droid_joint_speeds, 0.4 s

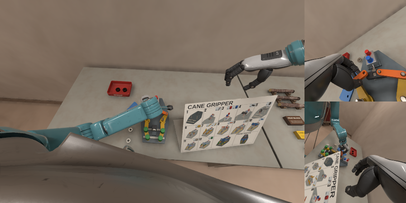R joints 86 57 -74 100 110 -70 -40, 464 -210 1112, 1 0 -100, 19 98 0, 44, tips 15 17 124, 24 76 125, 7 76 125. L joints 20 15 -51 109 -15 -105 81, 404 130 863, 0 0 -100, -80 -60 0, 12, tips 15 -32 124, 25 -59 126, 6 -60 125. Torso joints 383. Base. Head 16 57. Camera 111 19 1425, 52 15 -84, 27 -96 0

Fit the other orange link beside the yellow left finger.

[0.00, 0.00, 0.00, 0.00, 0.00, 0.00, 0.00, 0.55, 0.000, 0.000, 0.000, 0.000, 0.000, 0.000, 0.000, 0.000, 0.000, -0.01, -0.09, 0.04, -0.10, -0.09, -0.08, 0.13, 1.00, 0.000, 0.000, 0.000, 0.000, 0.000, 0.000, 0.000, 0.000, 0.000, 0.000, 0.000, 0.000, 0.000, 0.00, 0.00]
